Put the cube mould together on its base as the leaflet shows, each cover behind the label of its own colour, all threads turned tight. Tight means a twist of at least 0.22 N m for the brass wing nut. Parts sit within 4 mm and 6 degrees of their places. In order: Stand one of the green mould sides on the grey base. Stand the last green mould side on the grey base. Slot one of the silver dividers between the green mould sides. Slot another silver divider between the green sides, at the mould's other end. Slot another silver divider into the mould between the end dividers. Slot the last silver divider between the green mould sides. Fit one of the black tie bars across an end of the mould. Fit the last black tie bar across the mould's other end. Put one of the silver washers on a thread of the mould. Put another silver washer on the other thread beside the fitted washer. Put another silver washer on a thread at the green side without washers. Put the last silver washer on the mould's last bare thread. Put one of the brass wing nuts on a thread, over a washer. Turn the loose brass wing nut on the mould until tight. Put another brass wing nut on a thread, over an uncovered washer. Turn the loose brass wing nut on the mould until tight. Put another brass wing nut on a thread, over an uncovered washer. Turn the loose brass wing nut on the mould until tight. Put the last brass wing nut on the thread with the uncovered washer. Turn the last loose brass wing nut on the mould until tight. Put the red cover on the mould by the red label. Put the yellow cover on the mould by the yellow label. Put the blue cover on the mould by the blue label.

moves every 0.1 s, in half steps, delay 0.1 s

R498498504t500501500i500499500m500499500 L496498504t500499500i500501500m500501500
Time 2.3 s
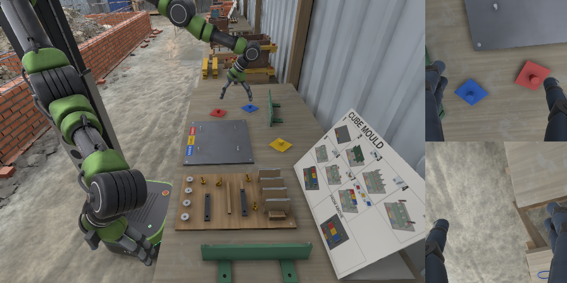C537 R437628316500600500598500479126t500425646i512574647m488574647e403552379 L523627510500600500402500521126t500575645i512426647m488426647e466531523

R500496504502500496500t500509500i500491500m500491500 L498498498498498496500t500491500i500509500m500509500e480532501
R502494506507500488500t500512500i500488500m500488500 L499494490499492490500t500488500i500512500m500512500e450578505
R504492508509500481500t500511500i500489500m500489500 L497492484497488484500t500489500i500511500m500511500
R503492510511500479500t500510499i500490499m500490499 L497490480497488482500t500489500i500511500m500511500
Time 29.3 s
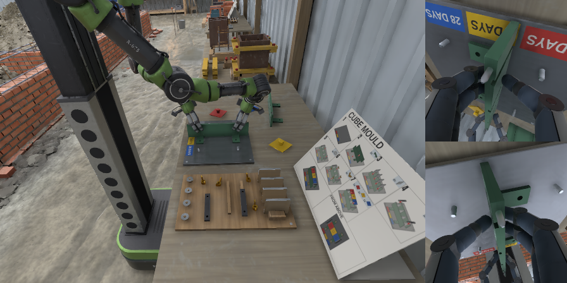C537 R520647471459590485497482402009t500485645i512511647m488512647e464573431 L476647472540586469503533594011t500516645i512487646m488488647e402587542

Rt500506498i500495498m500494498 Lt500501500i500505500
Rt500518492i500486493m500484493 Lt500499500i500501500
Rt500528485i500478488m500476488 Lt500488495i500509496m500510497
Rt500528483i500476487m500475487 Lt500476488i500518491m500519493
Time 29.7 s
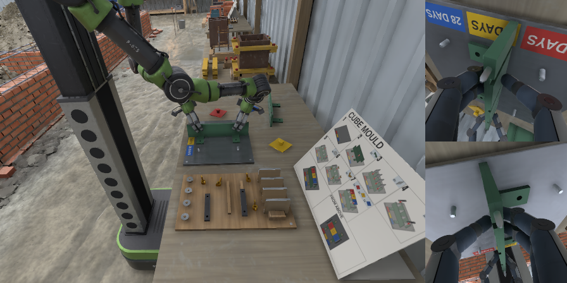C537 R520647471459590485497482402005t500488644i512509647m488510647e464573431 L476647472540586469503533594009t500515646i512490647m488486646e402587542

Rt500528483i500476486 Lt500469481i500525486m500525488
R498494500t500527484m500475487 L498496500t500471482
R498490500 L498492500t500472483
R498482500 L496484500t500473484m500525488
R498470500 L496472500
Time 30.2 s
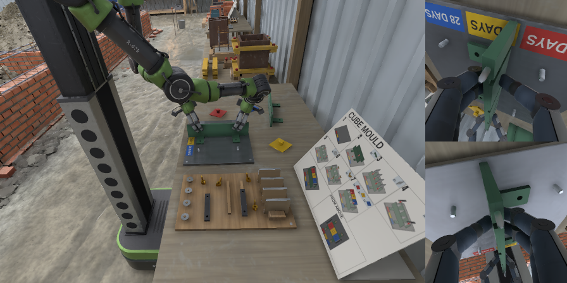C537 R520647471459590485497482402003t500489644i512508646m488510647e464574431 L476647473539587469503532595004t500511644i512491646m488488646e402587542

R498458500 L496458498
R498446500 L496446498
R500434500 L496440498
R500446500 L496448500
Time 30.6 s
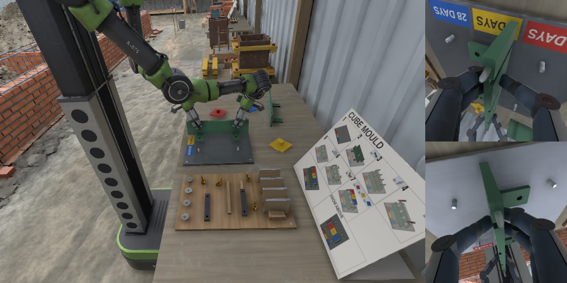C537 R520640471459590485497482402003t500489644i512508646m488510647e462575430 L476640472540586469503533595004t500511644i512492646m488488646e402587542

R500468500
hold
hold
L496494500 B500501500
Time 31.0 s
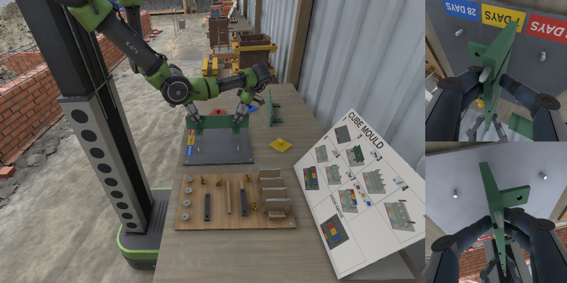C537 R520636471459590485497482402003t500489644i512508646m488510647e462575430 L476636473540586469503533595004t500511644i512492646m488488646e402587542

B500508500
B500520500
B500534500
B499545500
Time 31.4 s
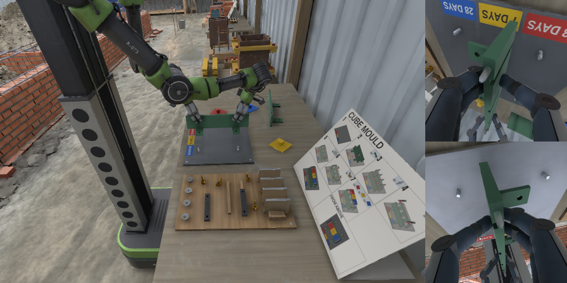C537 R520636473459590485497483402003t500489644i512508646m488510647e462575434 L476636475540587470503532595004t500511644i512492646m488488646e402587546

B499552501
B499554501
Lm500525486 B500552500
B500544500
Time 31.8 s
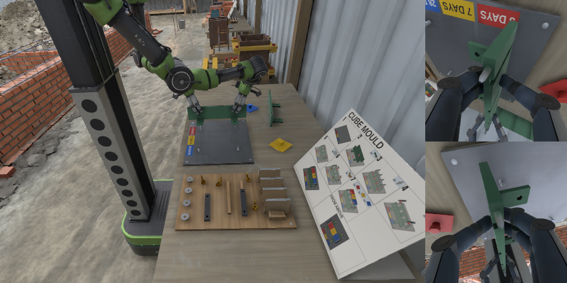C537 R520635499459590485497482402003t500489644i512508646m488510647e463575461 L476636501540586469502533594004t500511644i512492646m488488646e402587573

B500533500
B499519500
hold
hold
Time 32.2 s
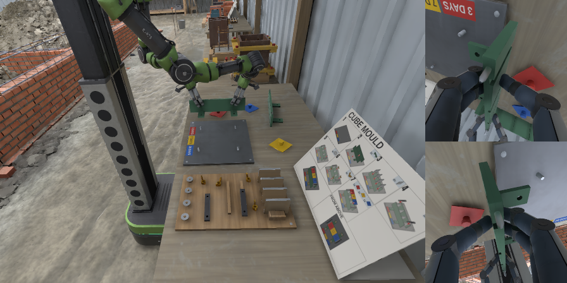C537 R521636513459590484497482402003t500489644i512508646m488510647e462575470 L477636514540586469502533594004t500511644i512492646m488489646e403587582

Rm500474486
L496494502500500500500
hold
hold
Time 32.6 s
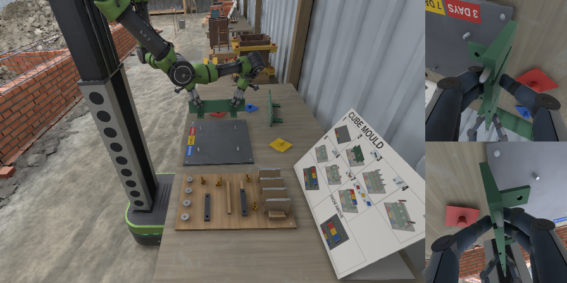C537 R520636510459590485497483402003t500489644i512508646m488510647e463575470 L476636511540587469503532595004t500511644i512492646m488489646e402587582

hold
hold
hold
hold
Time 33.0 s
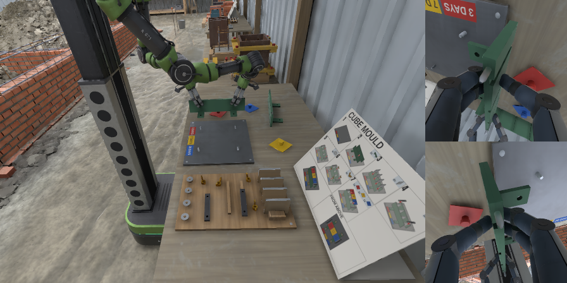C537 R521636512459590485497482402003t500489644i512508646m488510647e463575470 L476636513540586469503533595004t500511644i512492646m488489646e402587582

L496494498
hold
R497492488500508500500 L496494500500506500500t500473485
R491492455500524500500 L492494496500524500500
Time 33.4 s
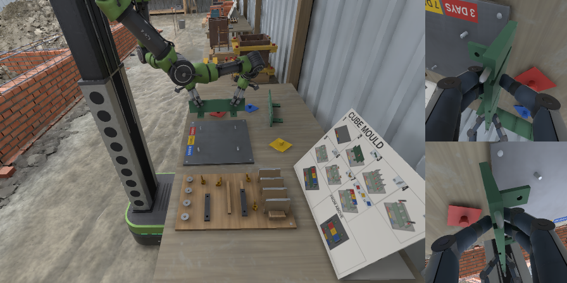C537 R521636511459590485497482402003t500489644i512508646m488510647e462575470 L476636512539587469503532595004t500511644i512492646m488489646e402587582

R483494421500542500500 L493494490500542500500
R476496398500552500500 L493494486500552498500
R472494394500556500500 L497494482500556498500
R468494394500556500500 L501494482500556498500
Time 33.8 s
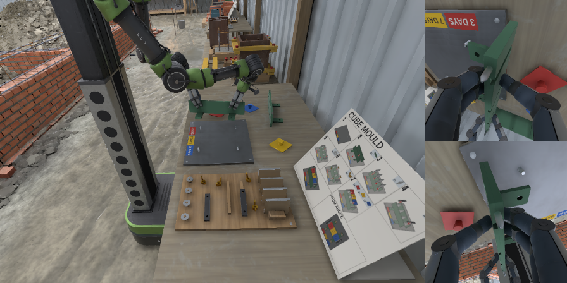C537 R519636500457590494477482404003t500489644i512508646m488510646e455580463 L476636511532587462522532592004t500512644i512492646m488489646e400586584

R466494398500556500500 L505496482500556500500
R462496402500556500500 L509496481498556500500
R460496403500556500500 L513496479498556500500
R455496405498556500500 L516496475498556500500
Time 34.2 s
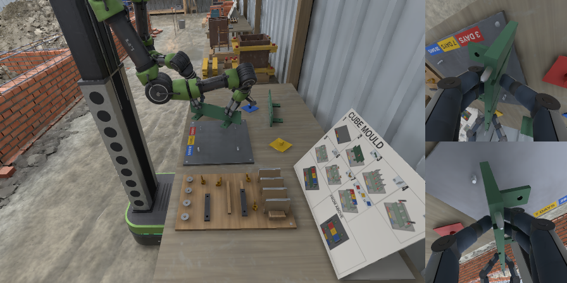C537 R512636480458590512442483421003t500489644i512508646m488510646e437588452 L477636506515587452557532576004t500512644i512492646m488489646e398586581

R453496407498556500500 L518496473500556500500
R451494411498556498500 L520494469500556500500
R447494413500556498500 L522494467500556498500
R445496417500556500500 L524496463500556500500
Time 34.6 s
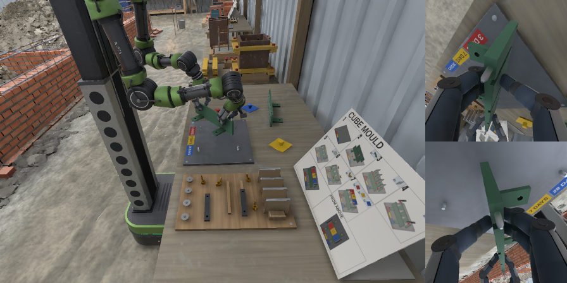C537 R505636465464590524420483442003t500489644i512508646m488510646e425590450 L480636502500587450577532555004t500512644i512492646m488489646e400588576

R443496420500556500500 L526496459500556500500
R442496424498556500500 L529496456500556500500
R444494431498554500500 L529494456500554500500
R448496439498550500500 L527496457500550500500t500473485m500526486
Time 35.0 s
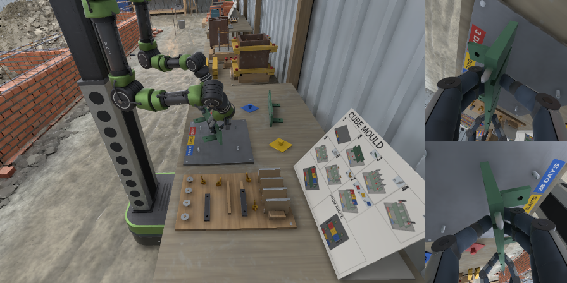C537 R496636451475590535405484474003t500488644i512508646m488510646e411590452 L485636494483587453592532525004t500512644i512492646m488489646e409590568

R457500453500540500500 L520500463500542500500
R470512468498526500500 L511512477500528502500
R483518483498514500500 L505518490500514502500
L500514500
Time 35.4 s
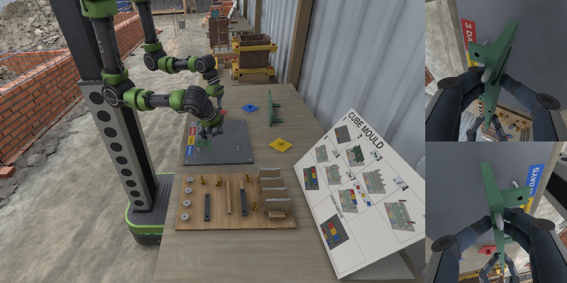C537 R488638442486590541401484501003t500488644i512508646m488510646e401589458 L489638486470587460595531498004t500512645i512492646m488489646e419590560

hold
hold
R498494498t500526485i500476487m500474485
hold
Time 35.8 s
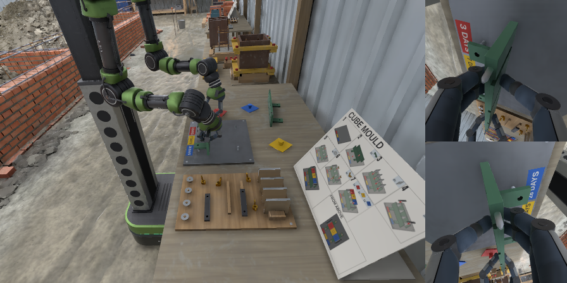C537 R487640442486590541401484503003t500488644i512508646m488510646e400589458 L489640486470587460595531497004t500512645i512492646m488489646e419590560

R500494500500498500500 L496494506
R500496502 L493494510502498500500
R500500504502496500500 L491496512502496500500
R500508504 L491504510
R500512502 L494512508502498502500
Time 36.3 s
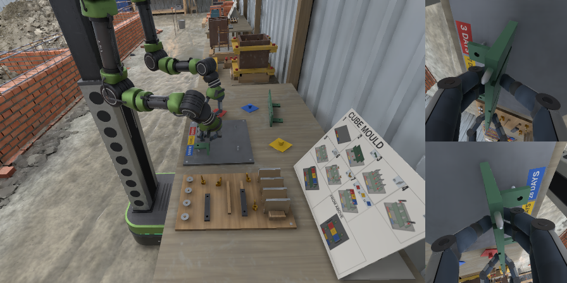C537 R487641442485590542401483502003t500488644i512508646m488510646e401589458 L489641487471587460595531498004t500512645i512492646m488489646e418590561

R500518500 L496520508
R500520498 L498522506
R498524498 L496522506
R498518498 L494520506
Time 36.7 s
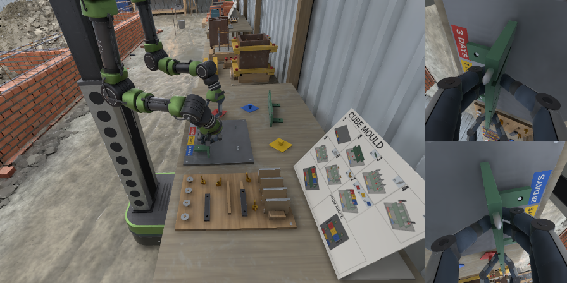C537 R487646442485590542401483501003t500488644i512508646m488509646e401589458 L489645487471587461595531498004t500512645i512492646m488489646e418590561

hold
R498500500
L496496506
R500498498
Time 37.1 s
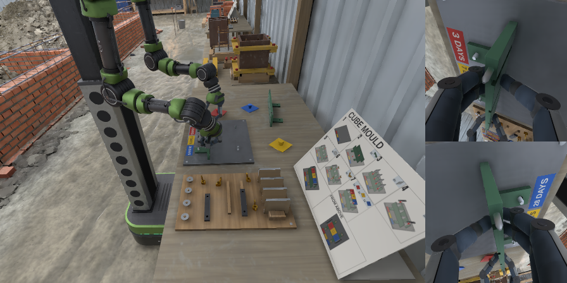C537 R487647442486590542401483502003t500488644i512508646m488509646e401589458 L488647487471587460595531498004t500512645i512492646m488489646e418590561

hold
R500502500t500517492i500485493m500484492 L496502504t500483492i500514493m500516492
Rt500503499i500497499m500497499 L496500504t500497499i500503499m500503499
R498500500t500499500i500501500m500501500 Lt500501500i500499500m500499500
R500498500t500497500i500502500m500502500 L496498504t500503500i500498500m500498500
